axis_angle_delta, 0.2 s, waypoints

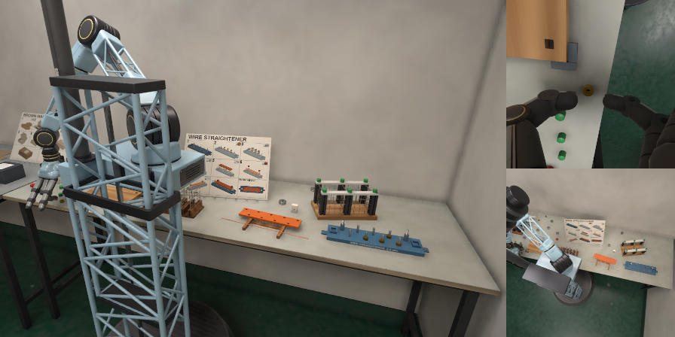R 75 584 30, 0 1 -100, -98 -18 0, 34, tips 0 -30 158, 30 124 157, 0 27 160, -30 125 157. Base. Camera -694 -686 653, 85 38 -36, 41 -91 2

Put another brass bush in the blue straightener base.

position: 0.0 0.1 -0.2; gripper: 3.2; thumb: 0.0 0.2 0.0; index: 0.0 0.0 0.0; middle: 0.0 -0.1 0.0; ring: 0.0 0.0 0.0
base: 0.0 0.0 0.0
